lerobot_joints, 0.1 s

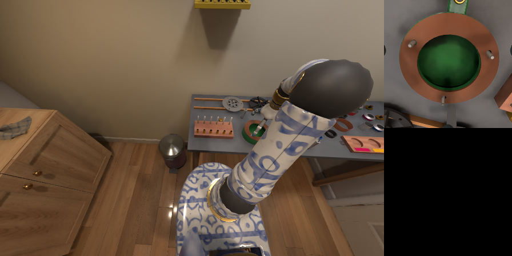R joints 38 19 2 110 -1 51 -110, 398 -254 101, 1 -1 -100, 27 96 -1, 142, tips 0 -82 147, 71 41 147, -71 41 146. Torso joints 537. Base. Camera 11 147 672, 56 -3 -83, -5 -100 0
{"j1.pos": 38.3, "j2.pos": 18.9, "j3.pos": 1.9, "j4.pos": 109.7, "j5.pos": -1.2, "j6.pos": 50.6, "j7.pos": -110.1, "grip.pos": 100, "thumb_x.pos": 0.0, "thumb_y.pos": -82.1, "thumb_z.pos": 146.8, "index_x.pos": 71.4, "index_y.pos": 41.1, "index_z.pos": 146.6, "middle_x.pos": -71.3, "middle_y.pos": 41.0, "middle_z.pos": 146.4, "t1.pos": 537.2, "forward.pos": 0.0, "left.pos": 0.0, "turn_left.pos": 0.0}

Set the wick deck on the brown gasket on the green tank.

{"j1.pos": 37.4, "j2.pos": 18.9, "j3.pos": 2.2, "j4.pos": 107.4, "j5.pos": -1.3, "j6.pos": 53.0, "j7.pos": -109.3, "grip.pos": 100, "thumb_x.pos": 0.0, "thumb_y.pos": -82.6, "thumb_z.pos": 146.7, "index_x.pos": 71.3, "index_y.pos": 40.9, "index_z.pos": 146.7, "middle_x.pos": -71.1, "middle_y.pos": 41.0, "middle_z.pos": 146.5, "t1.pos": 537.2, "forward.pos": -0.1, "left.pos": 0.2, "turn_left.pos": 0.0}
